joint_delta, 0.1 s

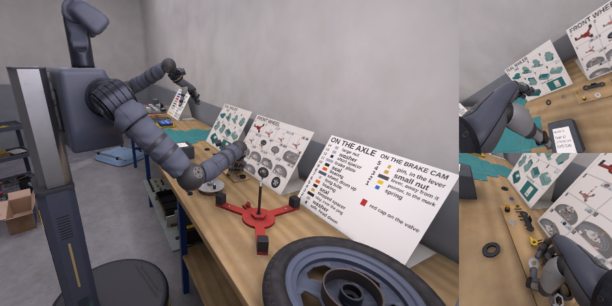R joints 30 28 -27 78 61 -61 -10, 592 -176 5, -13 28 -95, 88 47 2, 11, tips 18 28 107, 18 63 108, 6 44 67, -10 40 59, -21 40 54. L joints 81 38 -61 106 56 -97 57, 573 148 319, 0 0 -100, -100 0 0, 96, tips 15 12 123, 21 -106 124, 4 -106 125, -13 -107 122, -28 -104 102. Torso joints 714. Base. Camera -177 -1019 523, 63 70 -34, 75 -66 2

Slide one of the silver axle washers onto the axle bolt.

R500515508532504483520489t500502499i501495498m500500499r500501498l500500499 L501500500502500499501500 B500500500
